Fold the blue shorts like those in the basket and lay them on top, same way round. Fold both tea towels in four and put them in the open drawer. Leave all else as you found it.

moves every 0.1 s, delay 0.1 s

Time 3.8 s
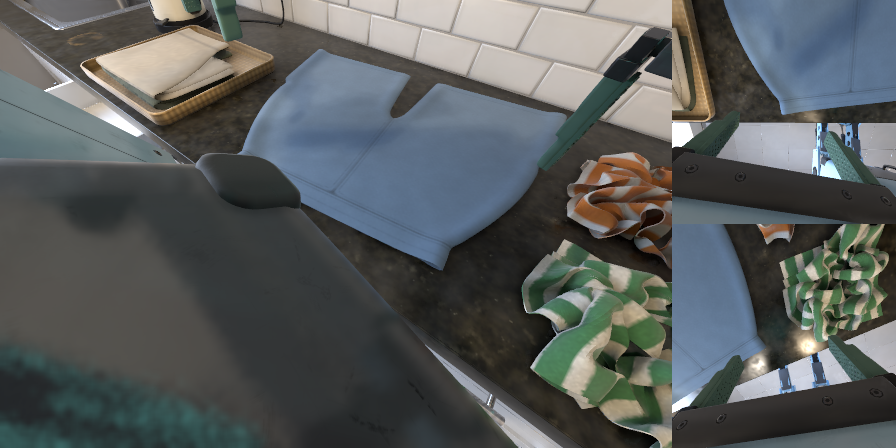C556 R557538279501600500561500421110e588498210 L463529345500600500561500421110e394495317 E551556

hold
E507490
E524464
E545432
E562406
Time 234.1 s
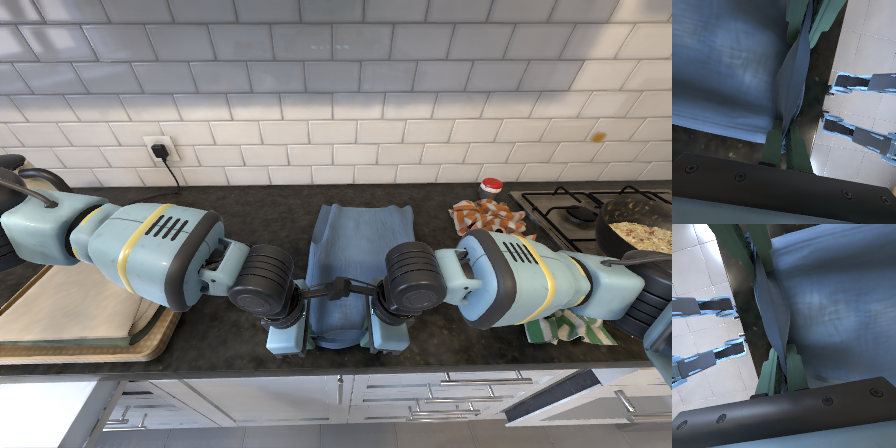C542 R515622301479598504503496600007e603570291 L488622300522598503498504400007e404543300 E500542

R502494483499500499500 L496494484498499502500
R503496483498500499500 L497496483
R503497483 L498497483498500501500
R502497484498500499500 L497498484498500501500
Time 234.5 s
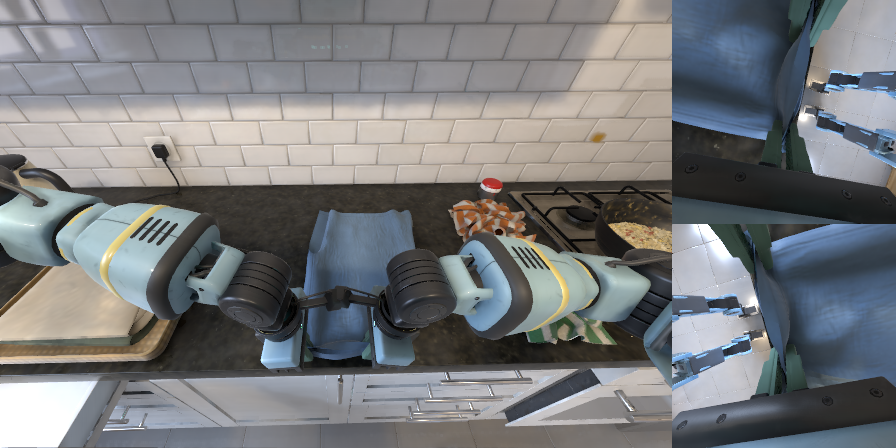C542 R515619294479598503502498600007e603570291 L488620294521598501498502400007e404542300 E500542

R502497487497500499500 L497498487498500501500
R502496491 L497496490498500501500e500494499
R503490498 L498490498
R503483505 L498484506
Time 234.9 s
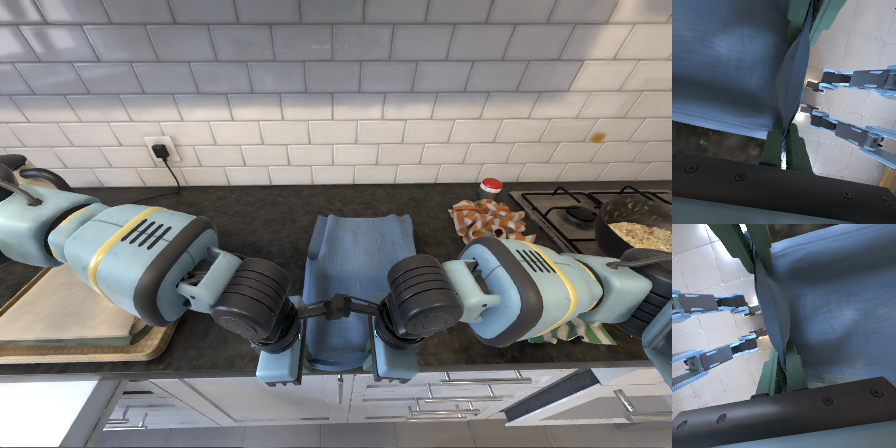C542 R515617291479598501502500600007e603569292 L488618291521598499498500400007e404540300 E500542

R502476513 L498477513
R502470519 L497470518
R502469522 L497469521
R502471523 L498471524
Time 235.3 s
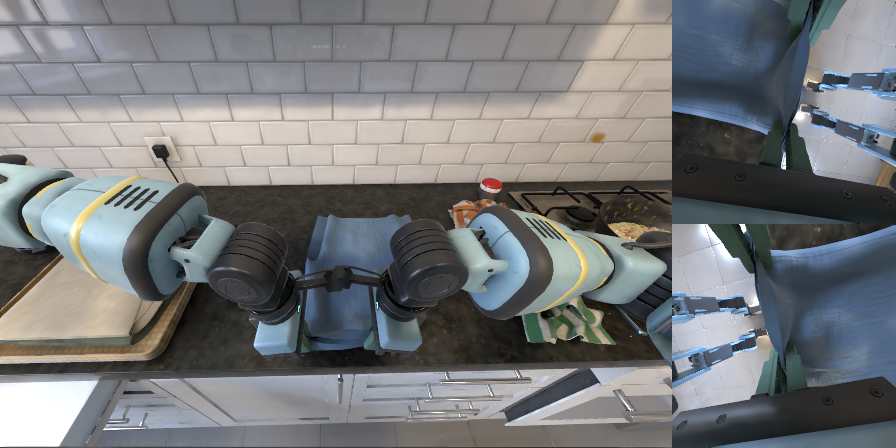C542 R515606298479598500502500600007e603562294 L488606298521598499498500400007e402534298 E500542

R503474526501500499500 L498475526501500501500
R502477529502500499500 L498477528503500501500e500487497
R502479532503500499500 L498479531503500501500e501488498
R502480534504500500500e497485503 L498481534503500500500e502492499
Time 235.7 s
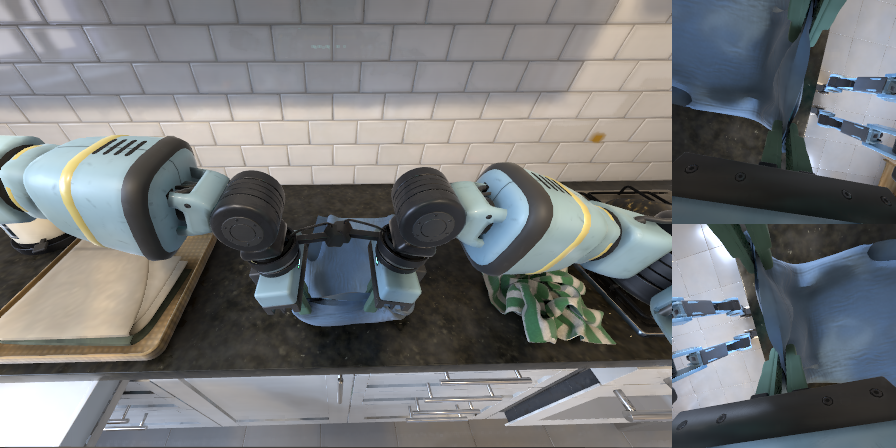C542 R516595310480598503502498600007e601556296 L488596309520598502498502400007e402529297 E500542

R503484535504501500500e496486503 L499484536503500500500e504495500
R502487536504501499500 L499487536504500501500
R502491536503500499500 L498491535503500501500
R502492536503500500500 L498493535503500501500
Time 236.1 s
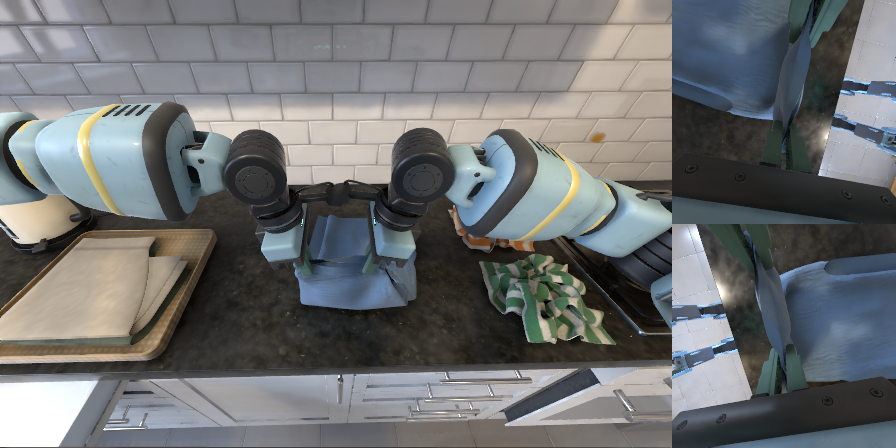C542 R516590325480598507502493600007e598552297 L488590324521598506498507400007e404528298 E500542

R502494536504500500500 L498495535504500501500
R502495536504500499500 L499495536504500500500
R502496536504500499500 L499497536504500500500e510500504
R502497534504501500500 L498498533
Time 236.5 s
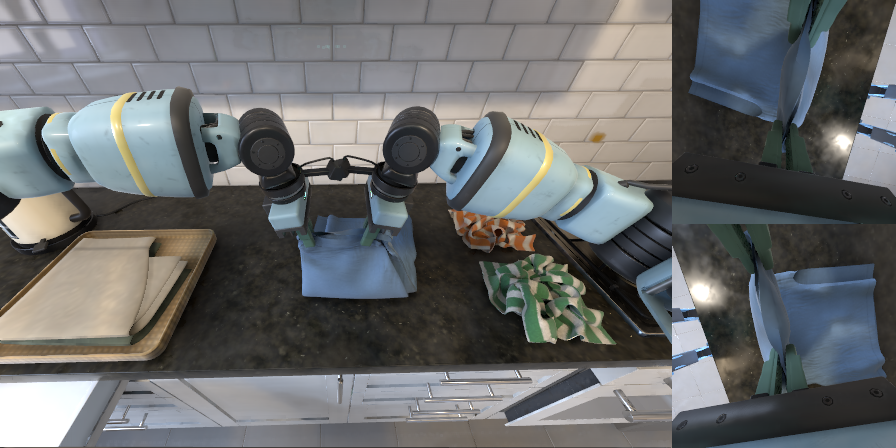C542 R516588340480597511502489599007e594551299 L488588339521597511498511401007e408529300 E500542

R502499521 L498498521502500501500
R502499508 L499500508
hold
L498499500501499500500
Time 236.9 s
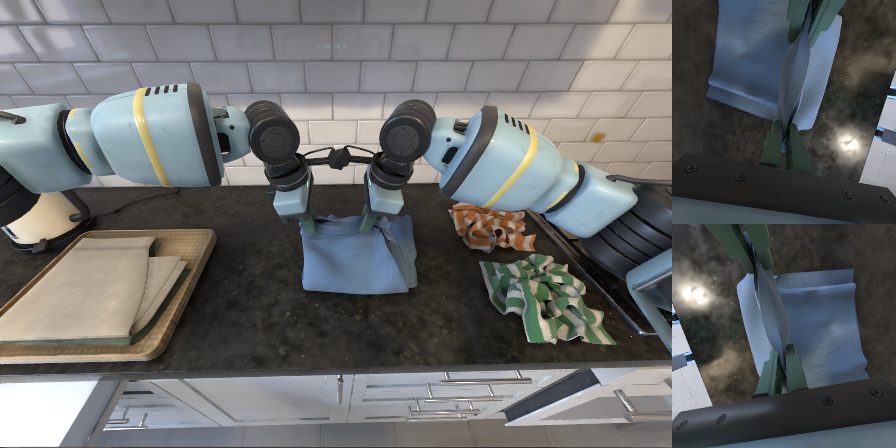C542 R517587345480597513503487599007e592551300 L489588345520597512498513401007e410529301 E500542

hold
hold
hold
L498500500
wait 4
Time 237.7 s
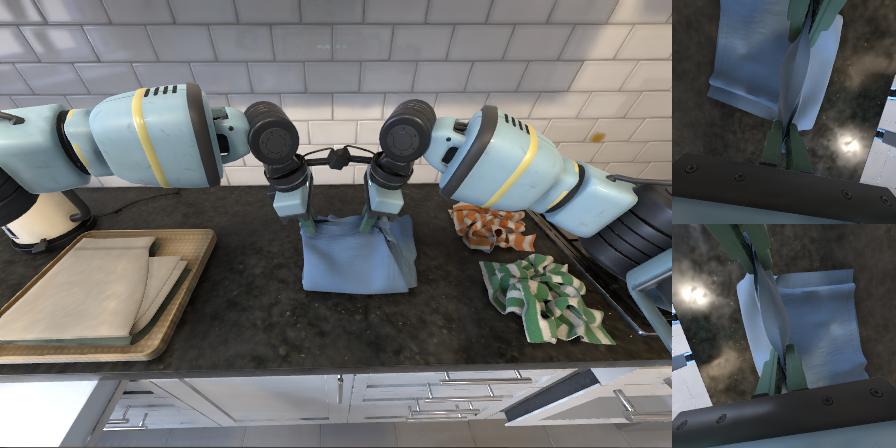C542 R516588345480597513503487599007e592551300 L489588345521597513498513401007e410529301 E500542

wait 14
R502502520503500499500 L498502520503500500500
R502505539506500499500 L498504539505500500500
R502509546507500500500e486499505 L498507546506500500500e517508507
R502509545507500500500 L499509544507500501500e517507506
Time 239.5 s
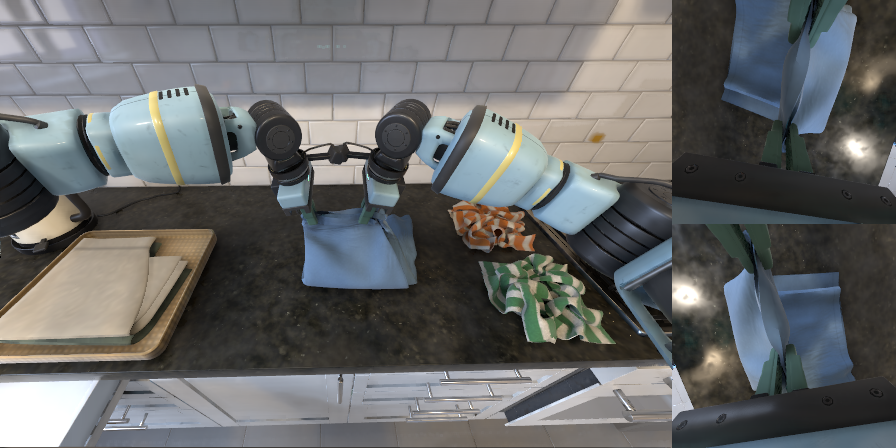C542 R517590358480596519502481598007e588551301 L489590357521596518498519402007e415532303 E500542

R502509541508500500500 L499509540507500501500e517509506
R502511538508500500500 L499510538507500500500e516512506
R502513536507500500500 L499512536508500500500e515513505
R502515535507500499500 L498515535507500500500e516514504
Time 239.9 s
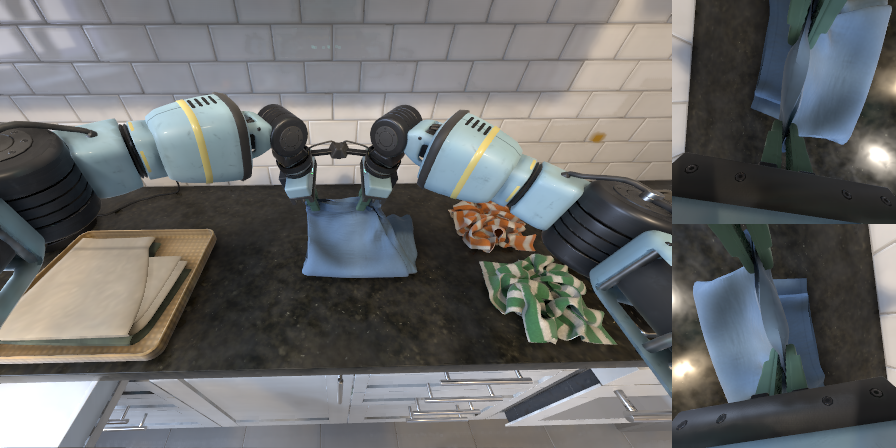C542 R517595374480594528502472596007e581552303 L489595373521594527498528404007e422537305 E500542

R502518533508500499500 L498518533507500500500e517515504
R501521530508500500500 L499521531507500500500
R502520528507501500500 L499520528507500501500
R502519526507501500500 L499519526507500501500
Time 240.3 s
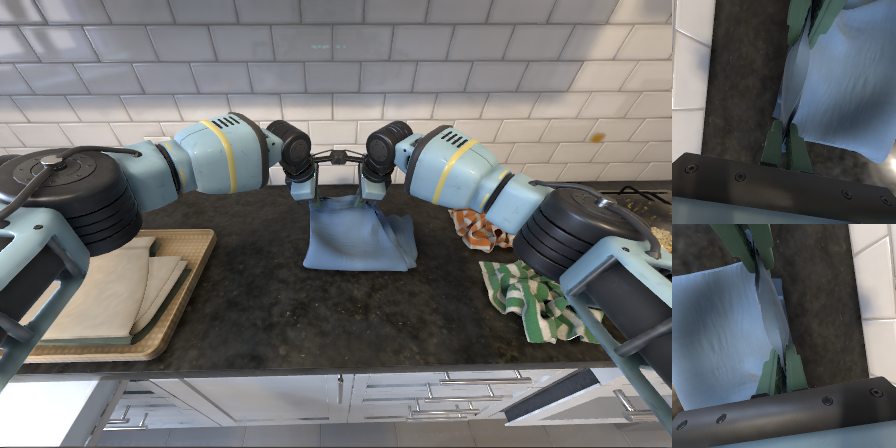C542 R517603387480591537502463593007e573556304 L489604387521591535498537407007e431545307 E500542

R501518523506500499500 L498518523506500500500
R501518521505500499500 L498518521505500500500
R501517519505501500500 L499517519505499500500
R502516517505501500500 L499516518505499500500
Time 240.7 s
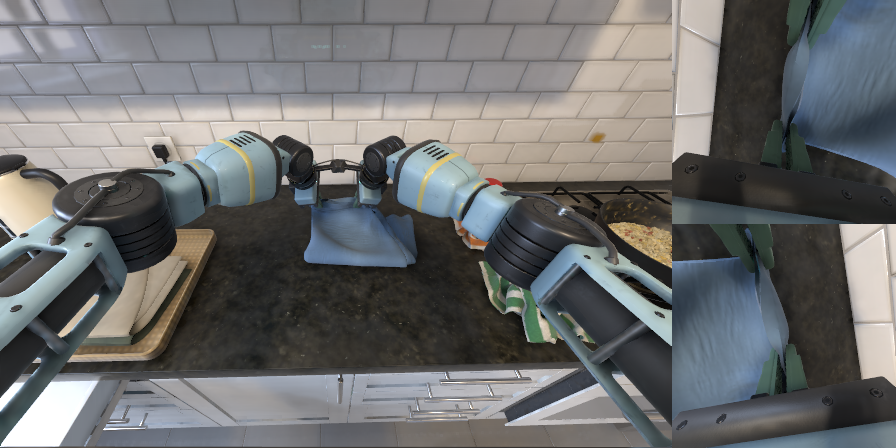C542 R518611396480588543502456590007e565560304 L489612396521588542498543410007e439552307 E500542

R502515516505500500500 L499515516505500500500
R501515513504500500500 L499515513505500500500
R501510507 L498510508
R501503503
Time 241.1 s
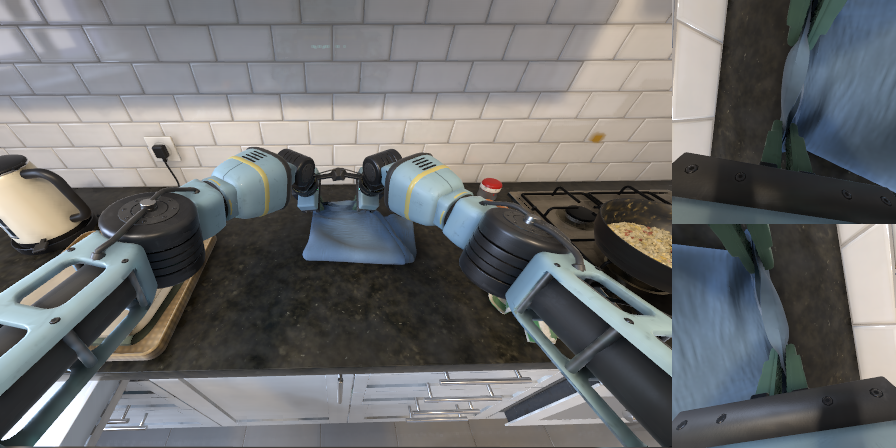C542 R518617401480586547502452588007e557563304 L489618400522586546498548412007e445558306 E500542

hold
hold
hold
R501501501502500500510 L498501502502500500505
R501501501503500500509 L499501502503500500509
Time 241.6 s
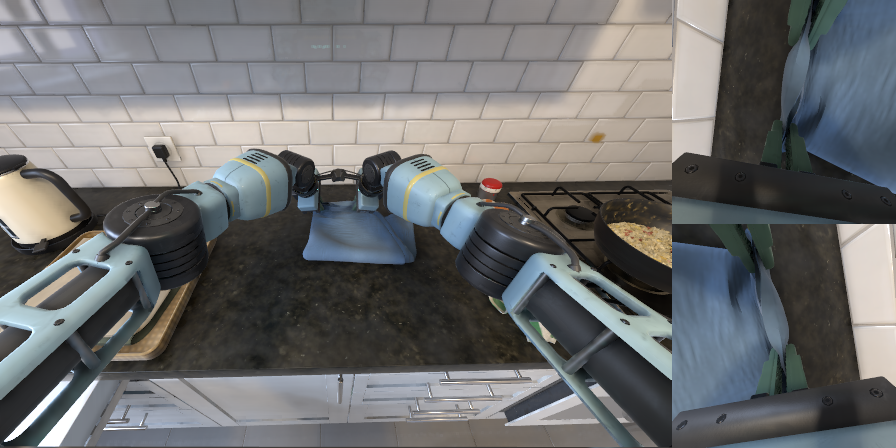C542 R518617401480586548502452588007e558563304 L490617401522586547498549413008e445558306 E500542

R501502501504500500500 L500502502503500500500
R499502501504500500508 L501502503503500500508
R499502501503500500500 L500502503503500500500
R499501502503500500500 L500502504503500500500
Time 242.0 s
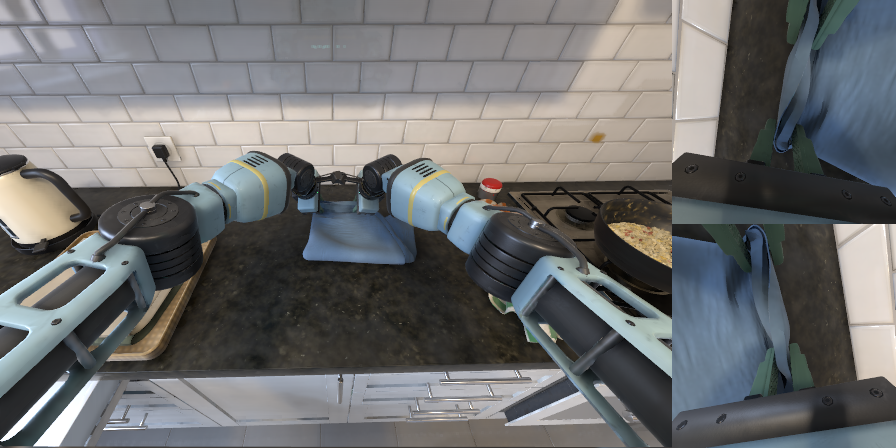C542 R518618402480583552502447585023e562565304 L489618402522583551498553415024e443558306 E500542

R499502504505500500500 L500502507505499500500
R500502508507500500500 L501502510506500500500
R501502513507500500500 L501501514507500500500
R501502516507500500500 L501501516507500500500
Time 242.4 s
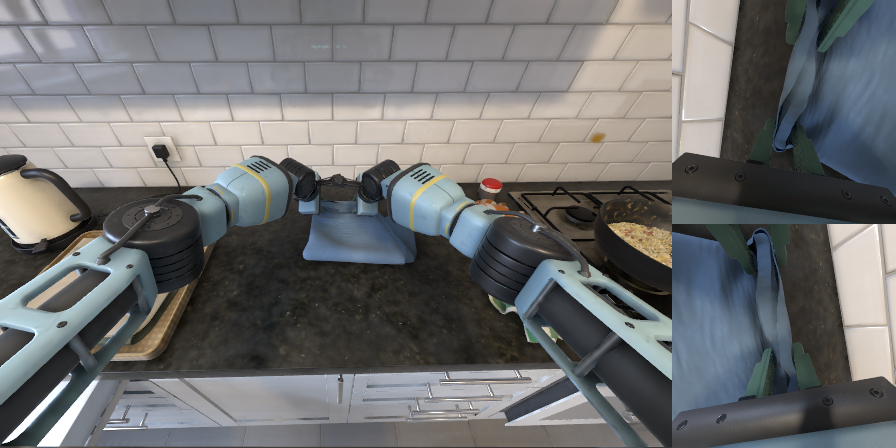C542 R518619405481578559501440580024e561566303 L489619405522579557498559419024e446561306 E500542

R500502514507500500500 L501502513507500500500
R500499510506500500500 L500500509507500500500
R500490504 L499491504504500500503
R501481499500501500503 L499482499500500500500
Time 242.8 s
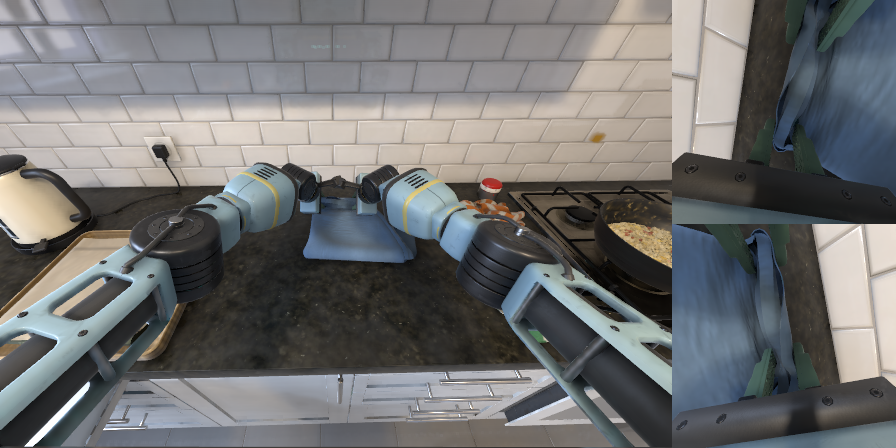C542 R518619409480573565501434575024e559567303 L490619410522573565498566425024e448562305 E500542

R501473496498501500500 L498473495498500500500e480476505
R502471492497500500504e519482504 L498470491497500500504e478472505
R506472485494500500500e525481503 L496471485493500500500e477473503
R510476477489500500503 L495476477489500500504
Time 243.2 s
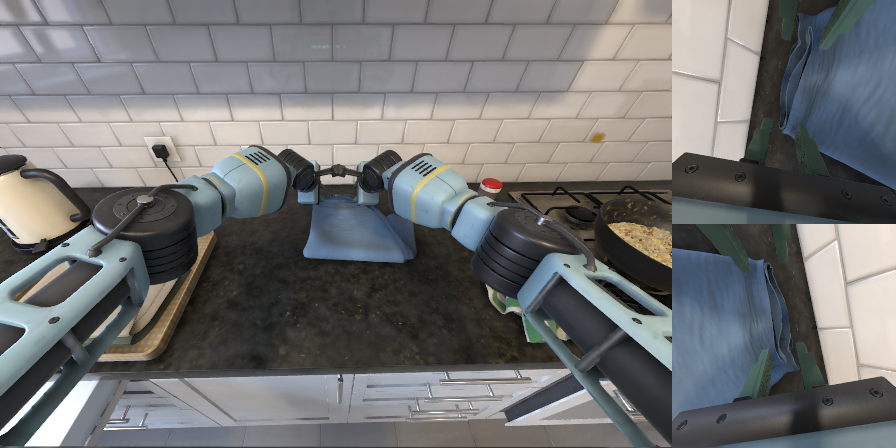C542 R519607407481575563502436577032e567560305 L489607408522575562498564423031e439551307 E500542

R514478469487499500500 L494478469487500500500
R518479462487499500504 L492479463487500500503
R521485459487500500500 L491484459487500500500
R521490459487500500503 L492490459487500500503e473482495
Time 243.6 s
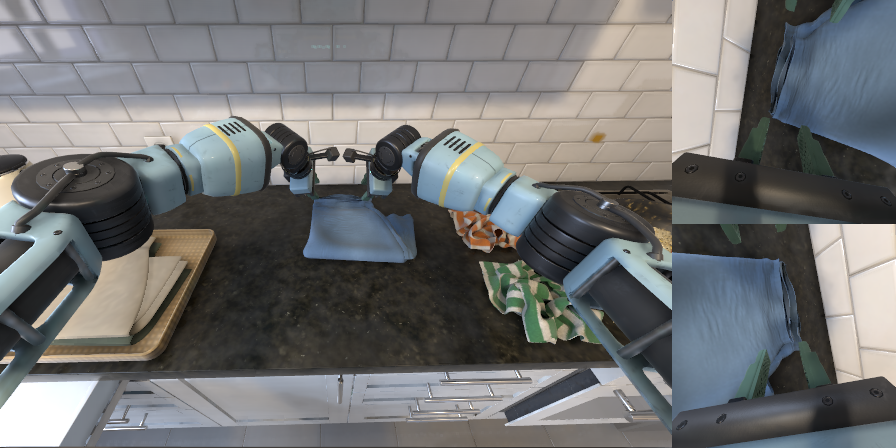C542 R525598393481585549502450587039e583555303 L486598394521585548498549413038e426542306 E500542

R520496462487500500500 L493497462487500501500e480486495
R520500464487500500500 L495501465487500501503e486491496
R519502465487500499500 L496502466487500501500
R520503465487500499505 L497503465488500501503
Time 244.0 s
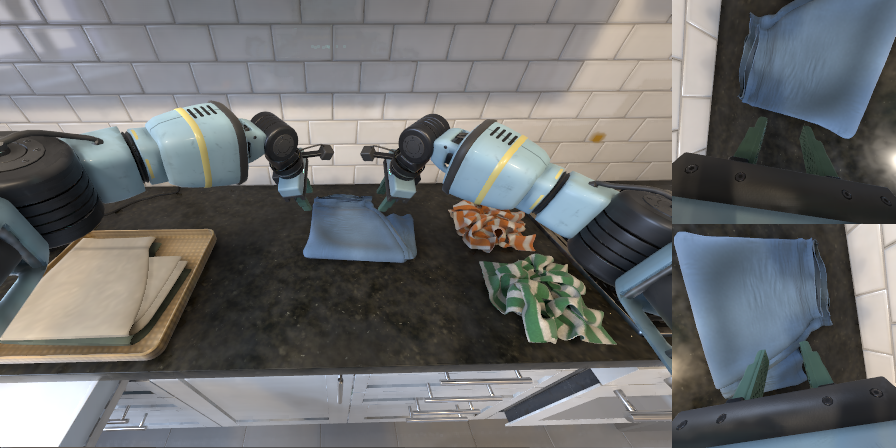C542 R534596376481593533502467594042e594554299 L483597377520593531498532405044e419537304 E500542

R520505465487500499500e521498491 L498505465488500502500
R520507465487500499503 L499507466487500502500
R520509466487500499500 L501509466487500501500
R519510469488500499500 L501510468488500501500
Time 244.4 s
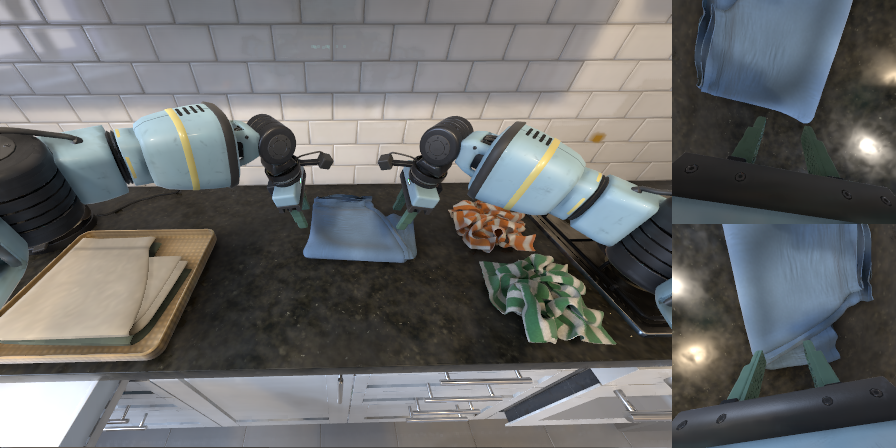C542 R543599361483597515502485599050e604554295 L482599362518597514498514401047e415537304 E500542

R512506481493500499500 L500506481493500501500
R504503493497500500500 L500502493497500500503
Le501497500
L500501501500500500500
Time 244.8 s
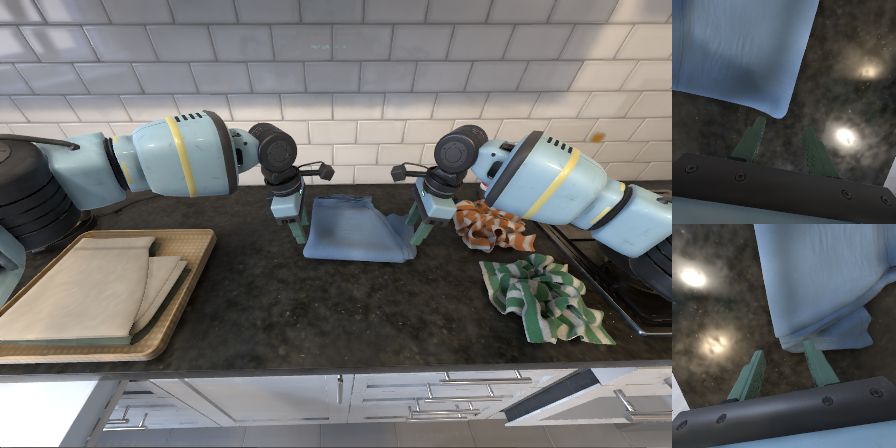C542 R547601354483598506502494600050e606555293 L482601355517598505498505400050e414537303 E500542

hold
R500499500
hold
hold
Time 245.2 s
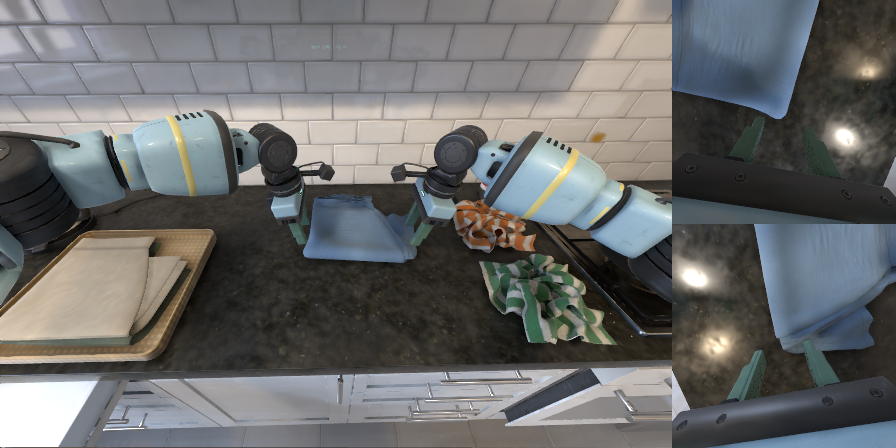C542 R547601354483598506502494600050e606555293 L482601355517598505498505400050e414537303 E500542

hold
R492509502501500499500 L505509502501500501500
R485518503503500499500 L511517505502500501500
R483522503503500499500 L512521506503500501500
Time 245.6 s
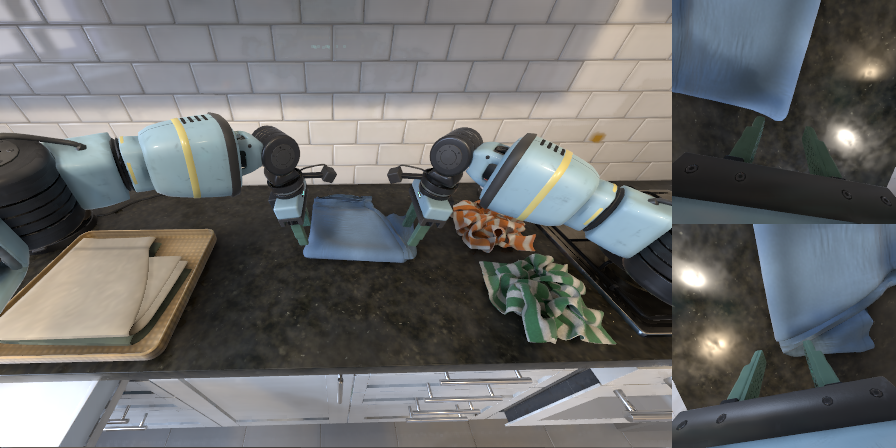C542 R543605354484598508502492600050e604557294 L484605356516599506498507400050e417539304 E500542

R486519504503500499500 L511519506504500501500
R489518502503501498500 L508518504503500501500
R493517501503501498500 L505517502503500501500
R497516501e498504500 L502515501
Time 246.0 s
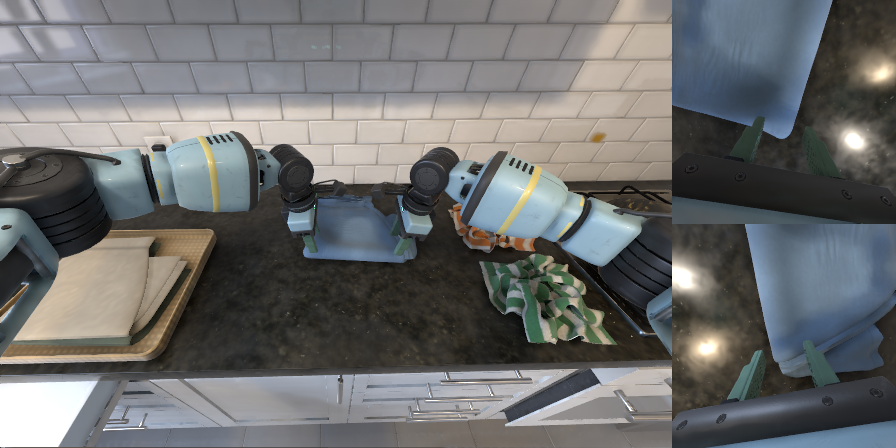C542 R538613356487598512503488599050e601560295 L488613358514598511498511401050e421543305 E500542

R499515500 L501514500
R500513500 L500514500
R500513500 L500514500
R500512500 L500512500e502503500
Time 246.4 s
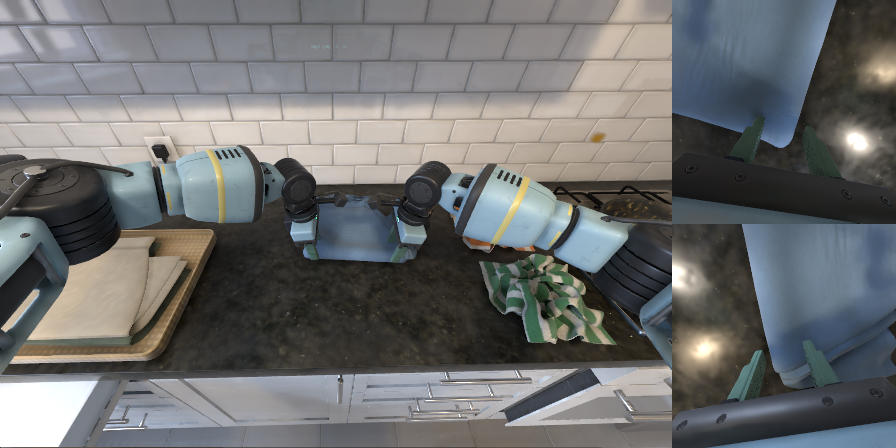C542 R538619356487598512503488599050e600562295 L488619358514598512498512401050e421546306 E500542

R500511500 L500512500
R500510500 L500511500
R500509500 L500510499
R500505500 L499505500
